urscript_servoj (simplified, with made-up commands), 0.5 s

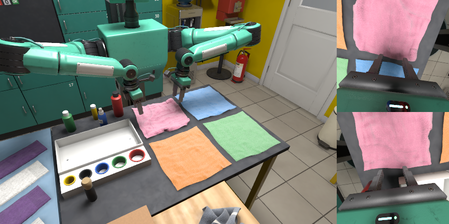R joints 118 39 -114 138 -79 63 2, 367 -108 82, 0 14 -99, 100 0 0, 52. L joints 106 41 -101 138 -83 73 5, 364 104 83, 0 -14 -99, -100 0 0, 52. Torso joints 503. Base. Camera 1124 -344 667, -70 37 -61, 46 89 1
right: servoj([2.0565, 0.6873, -1.9834, 2.4043, -1.3838, 1.0984, 0.0339])
right: rq_move(136)
left: servoj([1.8518, 0.7192, -1.7630, 2.4076, -1.4485, 1.2762, 0.0938])
left: rq_move(135)
set_torso([0.503])
set_base([0.000, 0.000, 0.0000])

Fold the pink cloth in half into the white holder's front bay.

right: servoj([1.9637, 0.6093, -2.0653, 2.3997, -1.5549, 1.0287, 0.1112])
left: servoj([1.7648, 0.7067, -1.8635, 2.4364, -1.6350, 1.2133, 0.1778])
set_torso([0.502])
set_base([0.000, 0.000, 0.0001])
